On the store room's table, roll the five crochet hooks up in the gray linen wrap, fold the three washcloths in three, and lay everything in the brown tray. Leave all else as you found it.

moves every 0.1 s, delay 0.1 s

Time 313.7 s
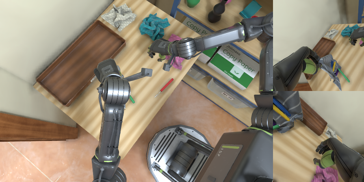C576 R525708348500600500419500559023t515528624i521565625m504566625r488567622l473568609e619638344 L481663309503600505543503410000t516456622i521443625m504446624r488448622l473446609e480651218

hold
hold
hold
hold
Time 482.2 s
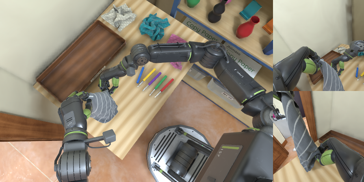C576 R471692299485574434402496518000t516543622i521556625m504555624r487553622l472555609e577669334 L462645283514586549549537421000t516456622i521443625m504446624r488448622l473446609e469655175

Rt501507497m500498499r500499500l500499500
hold
Rt501508497r500499500l500499500
hold
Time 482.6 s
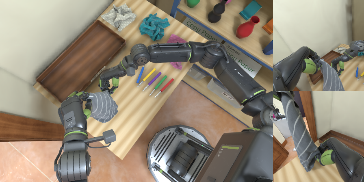C576 R471692299485574434402496518000t516543622i521555625m504554624r487552622l472554609e577669334 L462645283514586549549537421000t516456622i521443625m504446624r488448622l473446609e469655175

hold
hold
hold
hold
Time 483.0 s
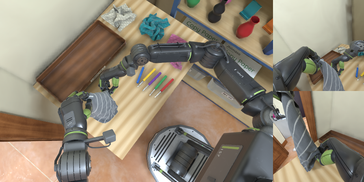C576 R471692299485574434402496518000t516543622i521555625m504554624r488551622l472553609e577669334 L462645283514586549549537421000t516456622i521443625m504446624r488448622l473446609e469655175

hold
hold
R502498499 L501499499
R506496501501501500500 L502500497
R510493503502502501500 L503500494
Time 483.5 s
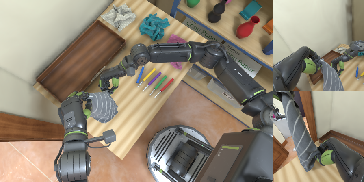C576 R471692299485574434402496518000t516543622i521555625m504554624r488551622l472553609e577669334 L462645283514586549549537421000t516456622i521443625m504446624r488448622l473446609e469655175

R513491504503503501500 L504500492
R515489505503504501500 L504501490
R516487506503504502500 L504501489
R518486506503504502500 L505501488
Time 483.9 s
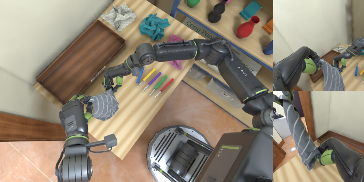C576 R475689301481576438403494522000t516543622i521555625m504554624r488551622l472553609e583667337 L463646280514586549549537421000t516456622i521443625m504446624r488448622l473446609e469655172

R519484505504504501500 L506501487
R520483504505504502500 L506501486
R521481503505504502500 L507502485
R522480501505503502500 L508502485
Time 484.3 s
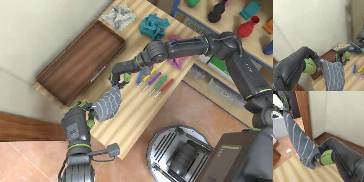C576 R484682304474579445405489529000t516543622i521555625m504554624r488551622l472553609e593662342 L465647274514586549549537421000t516456622i521443625m504446624r488448622l473446609e470657165

R521478498506502503500 L509502486
R520477495506501503500 L509501486
R519477494506500503500e514485504 L509501485
R519476493507499503500e512486503 L509501485
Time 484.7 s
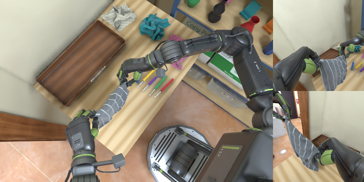C576 R491674303470582452406484531000t516543622i521555625m504554624r488551622l472553609e599659343 L468648268514586549549537421000t516456622i521443625m504446624r488448622l473446609e471657160

R519477492507499503500e510489502 L510501486
R518478492506500503500e511488502 L510501487499500499500
R517479492506500503500e508490501 L510502487
R516478492506499503500e507491501 L510501488499500500500
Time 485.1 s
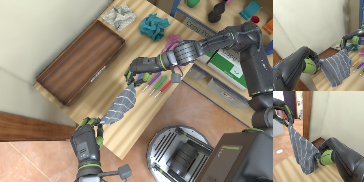C576 R499664301466585461407476528000t516543622i521555625m504554624r488551622l472553609e605652345 L472649262514586549549536421000t516456622i521443625m504446624r488448622l473446609e473657153

R515481492505499502500e507491501 L510501489
R514480492505499503500 L510500490499501499500
R513484492505500503500 L509500491
R511485493504500502500 L508500492499500500500
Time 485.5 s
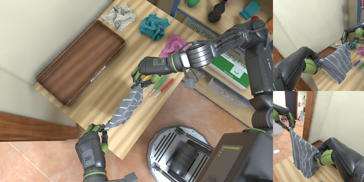C576 R505656297462587468408469525000t516543622i521556625m504554624r488551622l472553609e608648345 L476650257515587547549535420000t516456622i521443625m504446624r488448622l473446609e475657149

R509487494503499502500 L507499493499500500500
R508489494503499502500 L506499495
R505494497 L504499497
hold
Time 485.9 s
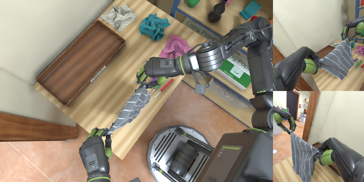C576 R508652295460587471409466523000t516543622i521556625m504554624r488551622l472553609e609646345 L478650255515587547549534420000t516456622i521443625m504446624r488448622l473446609e475657147

hold
R501499499
hold
hold
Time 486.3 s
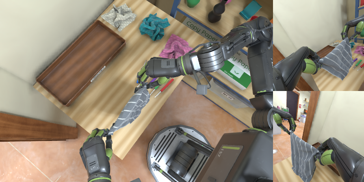C576 R508651295460587471409466523000t516543622i521556625m504554624r488551622l472553609e609646345 L478650255515587547549534420000t516456622i521443625m504446624r488448622l473446609e475657147

hold
hold
hold
hold
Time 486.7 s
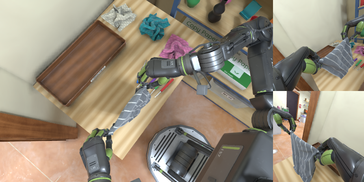C576 R508651295460587472409466523000t516543622i521556625m504554624r488551622l472553609e609646345 L478650254515587547549534420000t516456622i521443625m504446624r488448622l473446609e475657147

hold
hold
hold
hold
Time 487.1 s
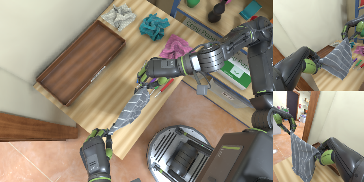C576 R508651295460587471409466523000t516543622i521556625m504554624r488551622l472553609e609646345 L478650255515587547549534420000t516456622i521443625m504446624r488448622l473446609e475657147

hold
hold
hold
hold
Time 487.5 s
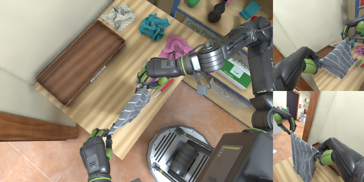C576 R508651295460587471409466523000t516543622i521556625m504554624r488551622l472553609e609646345 L478650255515587547549534420000t516456622i521443625m504446624r488448622l473446609e475657147

hold
hold
hold
hold
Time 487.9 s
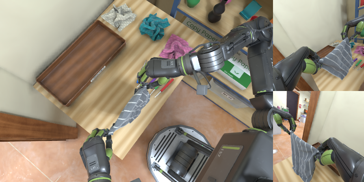C576 R508651295460587471409466523000t516543622i521556625m504554624r488551622l472553609e609646345 L478650255515587547549534420000t516456622i521443625m504446624r488448622l473446609e475657147

hold
hold
R497499501 L497499501
R493499502 L492499502
R489500503 L489500503
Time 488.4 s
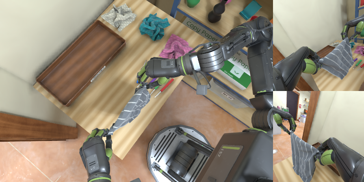C576 R507651295460587472409466523000t516543622i521556625m504554624r488551622l472553609e607646345 L477650255515587547549534420000t516456622i521443625m504446624r488448622l473446609e475657147

R488500504 L489500503
R488500504 L488500504
R487500504 L487500505
R486500504 L486500505
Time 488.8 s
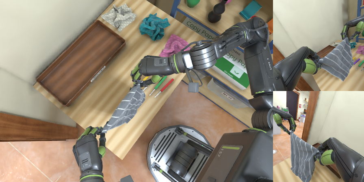C576 R502652297460587471409466523000t516543622i521556625m504554624r488551622l472553609e603647344 L471651257515587547549534420000t516456622i521443625m504446624r488448622l473446609e474658149

R485500505 L485501505
R484501506 L484501506
R483502506 L483502507
R482503507 L483503507
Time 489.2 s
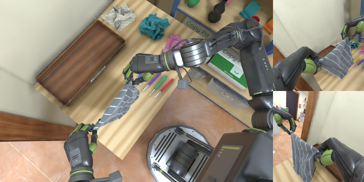C576 R495652300460587471409466523000t516543622i521556625m504554624r488551622l472553609e598648343 L464651259515587547549534420000t516456622i521443625m504446624r488448622l473446609e473659153

R482503508 L482503507
R481503508 L482503508
R481503509 L481504509e497499510
R481504510e487499496 L480504510
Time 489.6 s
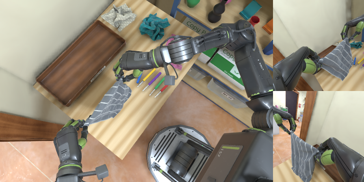C576 R486654303460587471409466523000t516543622i521556625m504554624r488551622l472553609e592649342 L456653263516587547549534420000t516456622i521443625m504446624r488448622l473446609e472659157

R481505510 L480504511
R480505512 L481505511
R480506512 L481506512
R480508512 L480508512
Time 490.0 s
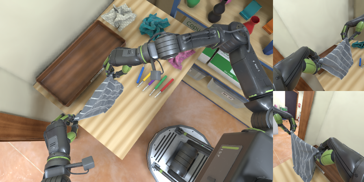C576 R477657308460587471409466523000t516543622i521556625m504554624r488551622l472553609e586649340 L447656268516587547549534420000t516456622i521443625m504446624r488448622l473446609e471660163

R480510512 L480509512
R481511512 L481511512
R482513512 L482513512
R486517509 L486517509
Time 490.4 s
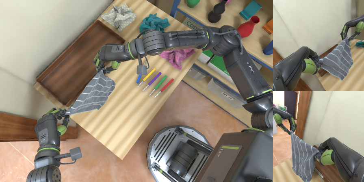C576 R469661313460587471409466523000t516543622i521556625m504554624r488551622l472553609e581651338 L439660272516587547549534420000t516456622i521443625m504446624r488448622l473446609e470661168

R492521506500501500500 L493521504
R502523500 L502523498500499500500
R510523493500502500500e508510503 L510523493499498500500
R515522490500502499500e510508504 L515522490499498500500
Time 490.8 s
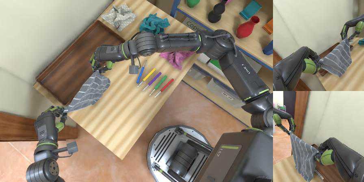C576 R465670315460587471409466523000t516543622i521556625m504554624r488551622l472553609e579656337 L435669275516587547550534420000t516456622i521443625m504446624r488448622l473446609e471665170

R516521489499501499500e511508504 L516521489499498499500
R516523489499501498500 L516522489
R516520488 L517520489499499499500
R516521488500501498500 L517521489498499499500
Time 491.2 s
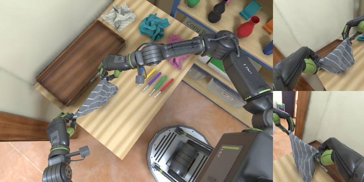C576 R472681310461588472409468526000t516543622i521556625m504554624r488551622l472553609e586661339 L442680270515588546552532421000t516456622i521443625m504446624r488448622l473446609e474670160

R517520488 L517520489498499499500
R517520489499501499500 L517519489
R517520489499501499500 L517519488499500499500
R517519488500501498500 L517519488499499499500
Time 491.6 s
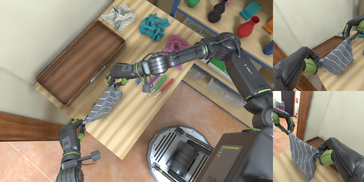C576 R478689306462588472409470527000t516543622i521556625m504554624r488551622l472553609e590665340 L448688265515588544554530421000t516456622i521443625m504446624r488448622l473446609e476672154

R517518488500501498500 L517519488499499499500e506501484
R516518488 L517518488498500499500
R517518488499501499500 L517516488
R517517488 L517516489499499500500
